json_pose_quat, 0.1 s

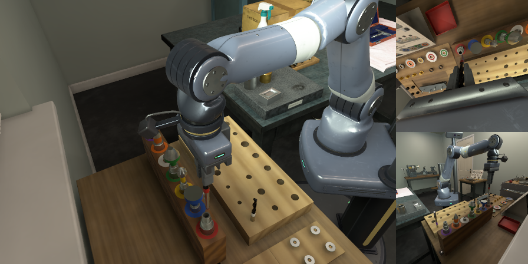R 449 397 1095, 1 0 -100, 58 -81 0, 12. Base. Camera 387 722 1506, 15 -73 -67, -99 -15 -6
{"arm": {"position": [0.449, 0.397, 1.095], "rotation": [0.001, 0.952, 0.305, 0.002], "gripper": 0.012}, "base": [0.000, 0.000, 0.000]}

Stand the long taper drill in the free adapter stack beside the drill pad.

{"arm": {"position": [0.451, 0.404, 1.092], "rotation": [0.000, 0.953, 0.304, 0.003], "gripper": 0.000}}
